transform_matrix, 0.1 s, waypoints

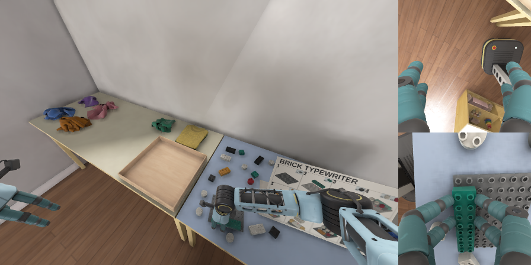R 337 -98 31, 1 0 -100, 95 -31 1, 24, tips 18 -21 130, 19 20 130, -19 21 130, -19 -20 130. L 272 450 338, 0 0 -100, 0 -100 0, 112, tips 19 66 131, 19 -66 131, -19 -66 131, -19 66 131. Base. Camera 135 -1 737, 74 -2 -67, -3 -100 0
right matrix: 0.311 0.951 0.005 0.337 0.951 -0.311 -0.003 -0.098 -0.001 0.006 -1.000 0.031; gripper: 0.024; thumb: 0.018 -0.021 0.130; index: 0.019 0.020 0.130; middle: -0.019 0.021 0.130; ring: -0.019 -0.020 0.130
left matrix: 1.000 0.000 0.001 0.272 0.000 -1.000 0.001 0.450 0.001 -0.001 -1.000 0.338; gripper: 0.112; thumb: 0.019 0.066 0.131; index: 0.019 -0.066 0.131; middle: -0.019 -0.066 0.131; ring: -0.019 0.066 0.131
base: 0.000 0.000 0.000

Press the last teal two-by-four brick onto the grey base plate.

right matrix: 0.301 0.954 0.007 0.336 0.954 -0.301 -0.004 -0.098 -0.002 0.008 -1.000 0.015; gripper: 0.010; thumb: 0.018 0.008 0.115; index: 0.019 -0.023 0.101; middle: -0.019 -0.022 0.101; ring: -0.019 0.022 0.102
left matrix: 1.000 0.001 -0.001 0.271 0.001 -1.000 0.000 0.450 -0.001 0.000 -1.000 0.338
